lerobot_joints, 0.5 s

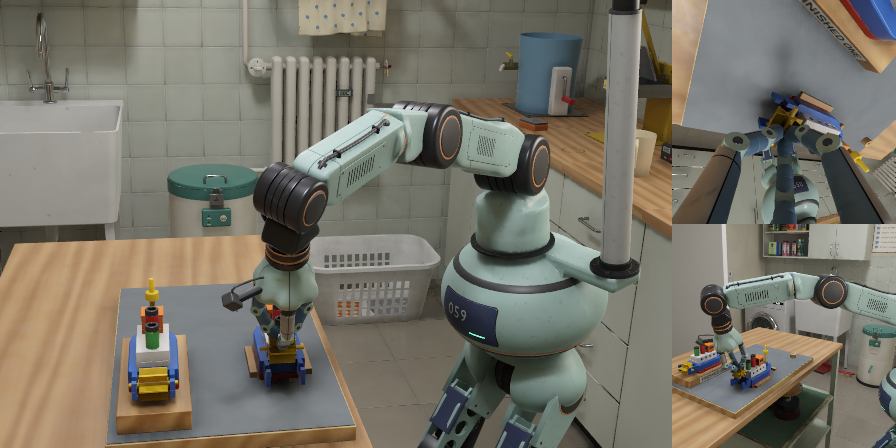R joints -20 59 34 -16 95 137, 600 158 114, -15 -31 -94, -41 -85 34, 0, tips 0 -9 147, 6 5 146, -5 5 147. Torso joints 274. Base. Camera 1234 1145 676, -56 -76 -31, -81 58 3
{"j1.pos": -20.0, "j2.pos": 58.9, "j3.pos": 33.8, "j4.pos": -16.4, "j5.pos": 94.6, "j6.pos": 136.7, "grip.pos": 0, "thumb_x.pos": 0.0, "thumb_y.pos": -9.1, "thumb_z.pos": 147.0, "index_x.pos": 5.7, "index_y.pos": 4.8, "index_z.pos": 146.2, "middle_x.pos": -5.5, "middle_y.pos": 4.6, "middle_z.pos": 146.5, "t1.pos": 273.6, "forward.pos": 0.0, "left.pos": 0.0, "turn_left.pos": 0.0}

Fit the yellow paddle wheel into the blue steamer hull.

{"j1.pos": -21.0, "j2.pos": 69.3, "j3.pos": 15.5, "j4.pos": -18.9, "j5.pos": 106.3, "j6.pos": 134.4, "grip.pos": 2, "thumb_x.pos": 0.0, "thumb_y.pos": 5.3, "thumb_z.pos": 139.5, "index_x.pos": -9.5, "index_y.pos": -4.9, "index_z.pos": 135.3, "middle_x.pos": 11.1, "middle_y.pos": -6.1, "middle_z.pos": 135.1, "t1.pos": 273.5, "forward.pos": 0.0, "left.pos": 0.0, "turn_left.pos": 0.0}
